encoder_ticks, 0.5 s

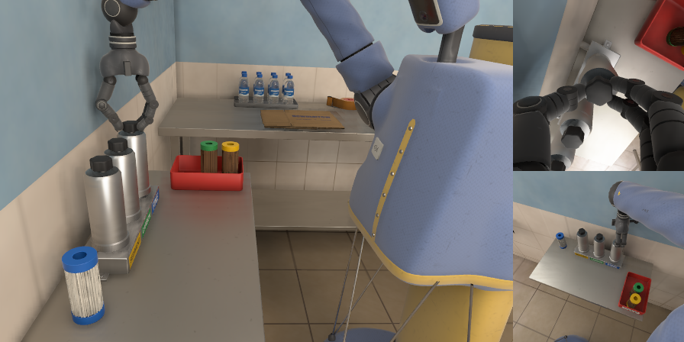R joints 148 16 -147 100 -47 48 -33, 771 -151 241, 0 0 -100, -95 -31 0, 29, tips 0 -28 176, 15 25 177, -15 24 177. Torso joints 463. Base. Camera 583 807 511, -13 -91 -39, -99 12 5
3736,2224,380,3190,1515,2599,1673,29,0,-28,176,15,25,177,-15,24,177,463,0,0,2048

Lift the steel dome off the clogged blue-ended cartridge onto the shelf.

3730,2235,399,3187,1486,2597,1367,14,0,0,165,15,6,171,-15,5,171,464,0,0,2048
